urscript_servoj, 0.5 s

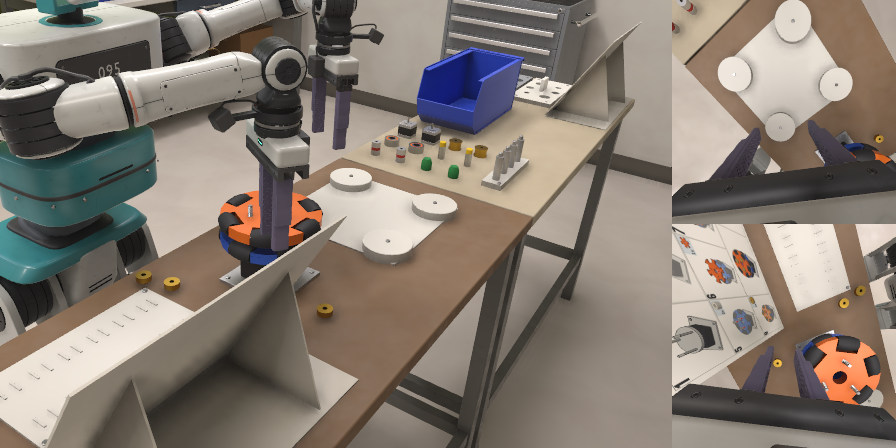R joints 101 13 -87 68 -82 100 0, 531 -60 1032, -1 0 -100, -82 57 1, 38. L joints 124 63 -108 109 -71 97 -79, 409 310 1050, 0 -1 -100, 83 -56 1, 87. Torso joints 358. Base. Camera 1008 -764 1520, -41 78 -48, 87 49 6
servoj([1.7609, 0.2300, -1.5168, 1.1848, -1.4271, 1.7391, 0.0041]) # right
rq_move(180) # right
servoj([2.1640, 1.0962, -1.8821, 1.9013, -1.2435, 1.6892, -1.3789]) # left
rq_move(82) # left
set_torso([0.358])
set_base([0.000, 0.000, 0.0000])

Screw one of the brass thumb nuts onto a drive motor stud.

servoj([1.7001, -0.1284, -1.5617, 0.6133, -1.4911, 1.6702, -0.2224]) # right
servoj([2.1641, 1.2137, -1.8713, 1.8295, -1.3081, 1.7688, -1.5504]) # left
set_base([0.000, 0.000, -0.0004])
